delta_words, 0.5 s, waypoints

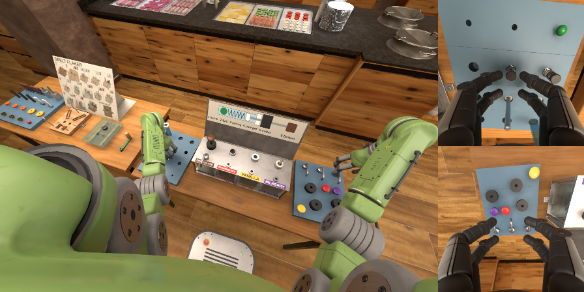R 494 597 263, 0 100 0, -95 0 32, 46, tips 18 -31 147, 18 31 146, -18 31 146, -18 -31 146. L -279 777 461, 0 100 0, -95 0 32, 28, tips 18 22 147, 18 -22 147, -18 -22 146, -18 21 146. Base. Camera 833, 0 84 55, 100 0 0

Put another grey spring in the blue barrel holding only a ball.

R right 0 open 1t500500500i500501500m500501500r500499500 L left 1 near 1 tipaway 0 close 27t500491500i500510500m500510500r500493500 B500500500
